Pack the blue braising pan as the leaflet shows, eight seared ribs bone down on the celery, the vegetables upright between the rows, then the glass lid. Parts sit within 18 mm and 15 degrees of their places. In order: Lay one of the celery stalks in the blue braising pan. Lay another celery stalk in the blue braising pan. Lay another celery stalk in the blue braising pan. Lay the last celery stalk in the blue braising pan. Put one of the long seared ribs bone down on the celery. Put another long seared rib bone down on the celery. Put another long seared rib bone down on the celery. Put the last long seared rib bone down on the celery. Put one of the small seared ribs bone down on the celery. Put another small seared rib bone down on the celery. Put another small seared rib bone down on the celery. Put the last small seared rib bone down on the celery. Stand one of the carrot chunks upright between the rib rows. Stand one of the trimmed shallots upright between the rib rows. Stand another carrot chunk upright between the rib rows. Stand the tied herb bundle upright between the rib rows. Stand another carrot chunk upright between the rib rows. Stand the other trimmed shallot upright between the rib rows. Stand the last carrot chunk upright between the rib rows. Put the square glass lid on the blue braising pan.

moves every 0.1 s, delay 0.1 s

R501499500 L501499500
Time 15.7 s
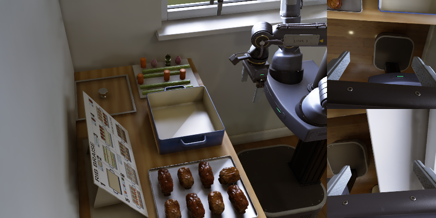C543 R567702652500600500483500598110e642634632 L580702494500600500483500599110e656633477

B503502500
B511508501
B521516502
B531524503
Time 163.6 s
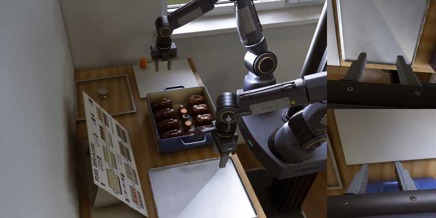C543 R498736579499600507598500520045e568640576 L547725433500600500480500598052e619635424

R470500557498500500500
R470501558498500500500
R470504557497500500500
R472511554497500500500
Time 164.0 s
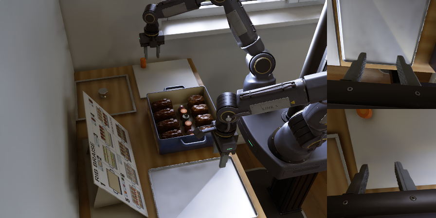C543 R485737603500600503598500520045e556650584 L547725433500600500480500598052e619635424

R476524546498500500500
R482534534499500500500
R488532522
R493522513
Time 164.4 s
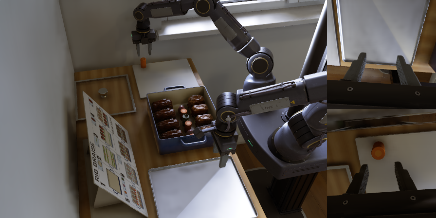C543 R476749619501600500598499520045e545666591 L547725433500600500480500598052e619635424

R497510506
hold
hold
hold
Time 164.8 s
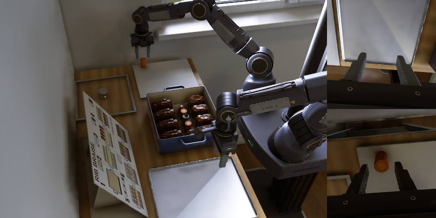C543 R475752621500600500598500520045e544668591 L547725433500600500480500598052e619635424

hold
hold
R502498498
hold
hold
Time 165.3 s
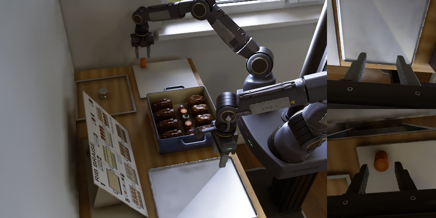C543 R476752620500600500598500520045e544667591 L547725433500600500480500598052e619635424

hold
R501509500
R501519500
R502523500
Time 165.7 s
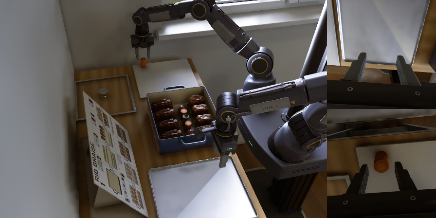C543 R476756620500600500598500520045e543669592 L547725433500600500480500598052e619635424

R501519500500500500478
R502512499
R501503499
hold
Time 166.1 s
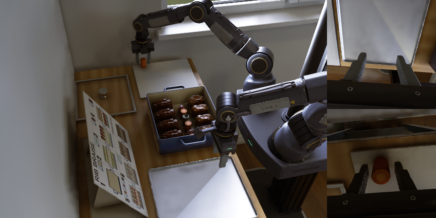C543 R476762620500600500598500520043e542671592 L547725433500600500480500598052e619635424

hold
hold
R501497500
R501490500
R501479499
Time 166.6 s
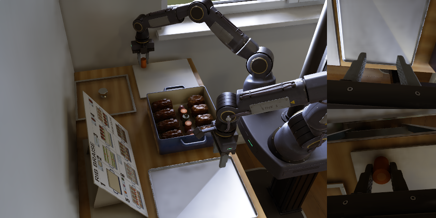C543 R476761620500600500598500520028e542671592 L547725433500600500480500598052e619635424

R501464499
R502451498
R506445492
R511446482
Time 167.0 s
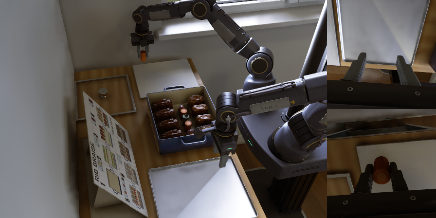C543 R476745620500600500598500520028e547663590 L547725433500600500480500598052e619635424

R521465465
R529485451
R532497445e531469488
R533499443499500500500
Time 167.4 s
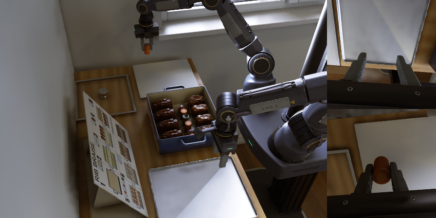C543 R485733604500600501598500520028e559648583 L547725433500600500480500598052e619635424

R533499444
R534499443
R534499444
R533499444
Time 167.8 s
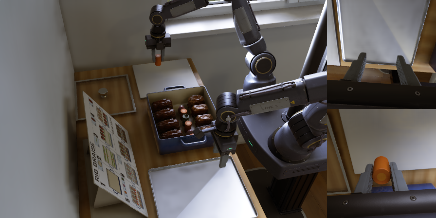C543 R499733580499600500598500520028e571639579 L547725433500600500480500598052e618635424

R533499444
R532500445
R531504448
R528508453
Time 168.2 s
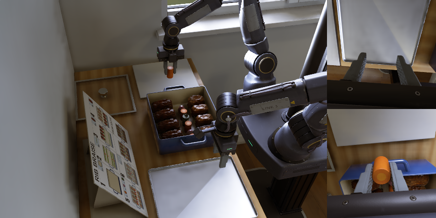C543 R512733556500600500598500520028e578635576 L547725433500600500480500598052e618635424

R520508466
R513507479
R507504490
hold
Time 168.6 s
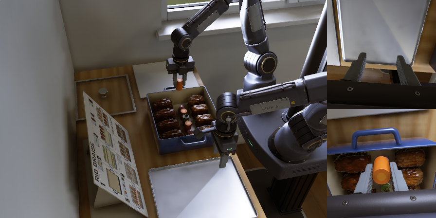C543 R519737543500600500598500520028e578635574 L547725433500600500480500598052e618635424

R501499500
hold
hold
hold
R501500501
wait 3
R501508501
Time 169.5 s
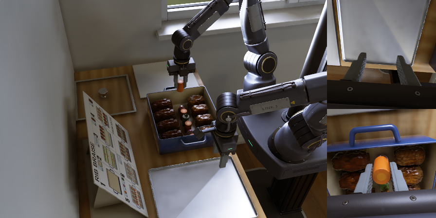C543 R520737543500600500598500520028e578635574 L547725433500600500480500598052e619635424

R501519500
R501531500
R500539500
R501541501
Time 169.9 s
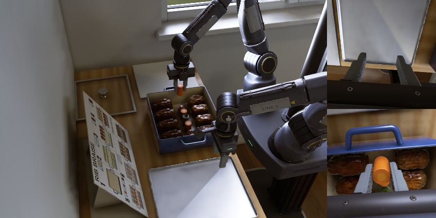C543 R519747543500600500598500520028e570637571 L547725433500600500480500598052e618635424

R501538501
R502530500
R501520500500500500510
R501509500500500500506
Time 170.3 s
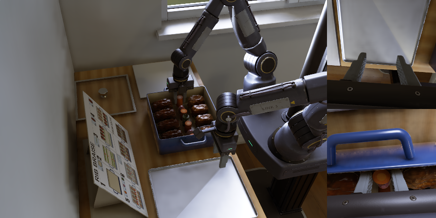C543 R519762543500600500598500520028e561642567 L547725433500600500480500598052e619635424

hold
hold
R501497500
R501490500
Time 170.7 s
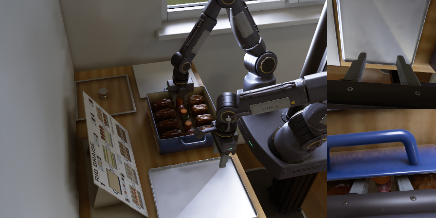C543 R519763543500600500598500520034e561642567 L547725433500600500480500598052e619635424

R501480500
R501465501501496501500
R499453502503491501500
R488448505505484502500
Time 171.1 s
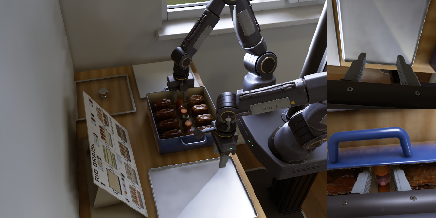C543 R520752543499600501597500524034e570637570 L547725433500600500480500598052e619635424

R475452508507477502534
R458470513508472503500
R443488517508470505500e475512498
R437499519507469506500
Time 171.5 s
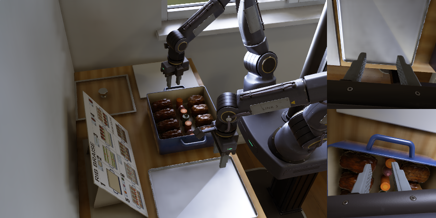C543 R506736547493599510583500556034e569638571 L547725433500600500480500598052e618635424

R435500519507468507500
R435499518506467508500
R435499517505468509500
R434499518504468510500
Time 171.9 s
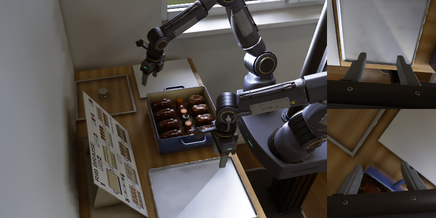C543 R478735555479597512548500587068e557646572 L547725433500600500480500598052e619635424

R435500517503468510500
R436505516502470510500
R439512514501472510500
R449524512500476508500
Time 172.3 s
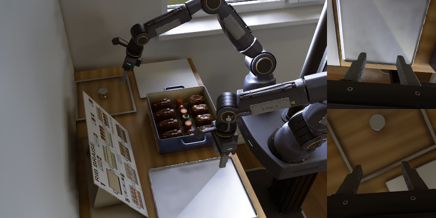C543 R451737562463593502505500600068e544659577 L547725433500600500480500598052e619635424

R462533509499481507500
R475530506499487505500
R485522504499493504500
R493511501500497502500
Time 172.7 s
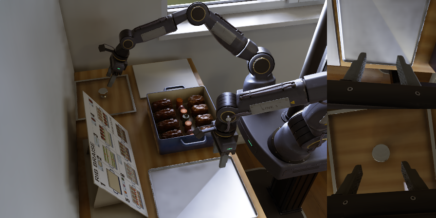C543 R436749565457590491480500598068e536673581 L547725433500600500480500598052e619635424

R499504500500499501500
hold
hold
hold
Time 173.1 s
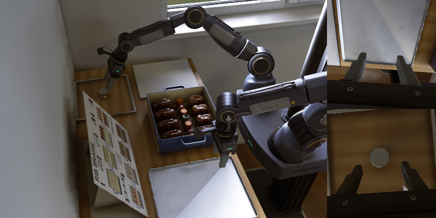C543 R435751565456589490479500598068e535674582 L547725433500600500480500598052e619635424

hold
hold
R501498499
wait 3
R498506498
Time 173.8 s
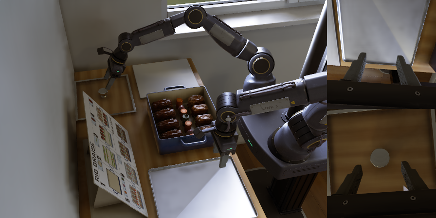C543 R435750565456589490479500598068e535674582 L547725433500600500480500598052e619635424

R494515496
R490525495
R487529495500501500500
R488525497
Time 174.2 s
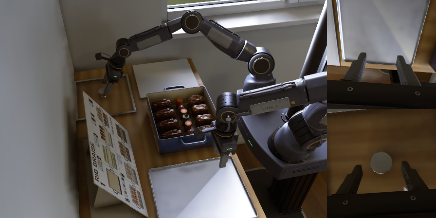C543 R430760563456589490479500598068e530683579 L547725433500600500480500598052e619635424

R492517498
R497508499
hold
hold
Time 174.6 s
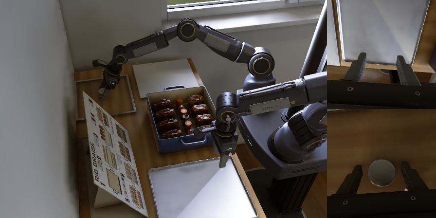C543 R428765563456589491479500598068e528687577 L547725433500600500480500598052e619635424

R501499501500500500462
hold
R501499500
hold
hold
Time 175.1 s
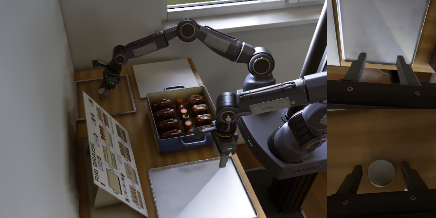C543 R428765563456589490480500598056e528688577 L547725433500600500480500598052e619635424

hold
hold
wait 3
R502492500
R504484501
